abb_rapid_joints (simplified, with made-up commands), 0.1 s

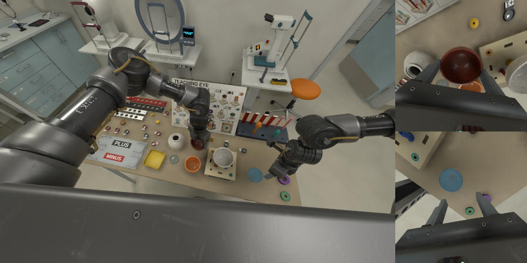R joints 89 49 -123 137 -66 -25 124, 320 -314 982, 0 0 -100, 75 -66 0, 68. L joints 89 -1 -120 91 -60 -2 140, 466 24 953, 1 0 -100, -67 -75 0, 92. Torso joints 897. Base. Camera 121 6 1579, 54 4 -84, 7 -100 0
T_ROB_R: MoveAbsJ [89.0,49.5,-123.2,137.2,-65.7,-24.8,124.1], v10, fine, tool0;
T_ROB_R: g_MoveTo 67.8;
T_ROB_L: MoveAbsJ [88.5,-1.3,-120.2,90.9,-59.9,-2.3,140.4], v10, fine, tool0;
T_ROB_L: g_MoveTo 92.0;
Set_torso [896.7];
Set_base [0.0,0.0,0.0];

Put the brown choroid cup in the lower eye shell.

T_ROB_R: MoveAbsJ [88.4,49.6,-123.5,136.6,-65.1,-25.4,123.2], v30, fine, tool0;
T_ROB_L: MoveAbsJ [93.4,-5.0,-115.6,95.4,-64.2,0.9,148.2], v400, fine, tool0;
T_ROB_L: g_MoveTo 88.1;
Set_torso [901.0];
